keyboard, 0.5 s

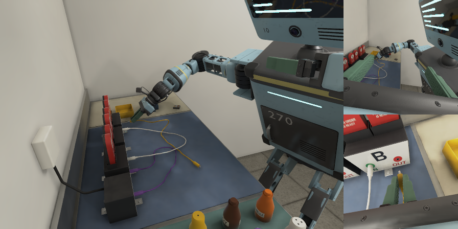R -219 481 943, -73 65 -20, -27 0 96, 11. L 236 90 388, -29 7 96, 96 4 28, 110. Base. Camera 527, -2 44 90, 100 5 0

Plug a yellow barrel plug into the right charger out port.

R> a11 f1 s2 x11
